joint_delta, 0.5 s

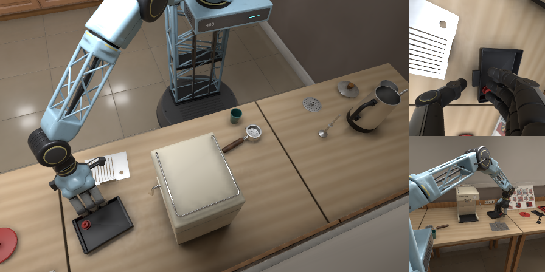R joints 47 67 -10 60 29 50 -80, 664 -669 72, 23 5 -97, 95 20 24, 42, tips 0 -34 176, 30 32 178, 0 32 178, -30 32 178. Torso joints 565. Base. Camera 1026 -452 958, -45 23 -86, 35 93 6

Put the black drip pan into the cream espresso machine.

R501535509477502483501495t500503500i500497500m500497500r500497500 B500500500
